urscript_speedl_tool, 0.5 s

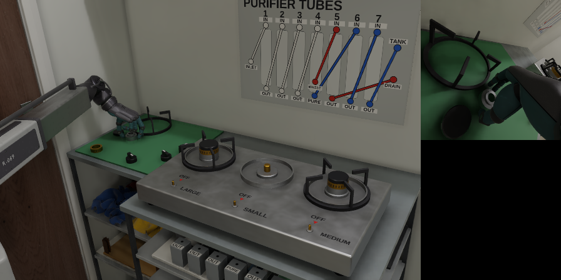R -347 681 1488, 0 100 0, 100 0 -8, 53, tips 15 12 122, 24 83 123, 6 78 123, -9 31 78, -18 32 70. Base. Camera 706, -3 44 90, 100 7 0

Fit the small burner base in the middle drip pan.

speedl(in_tool([0.000, 0.001, 0.001, 0.00, 0.00, 0.00]), a=5)
rq_move(191)
set_thumb([0.000, 0.011, -0.001])
set_index([0.000, -0.018, 0.001])
set_middle([0.000, -0.008, -0.002])
set_ring([0.000, 0.000, 0.000])
set_little([0.000, 0.000, 0.000])
set_base([0.000, 0.000, 0.000])
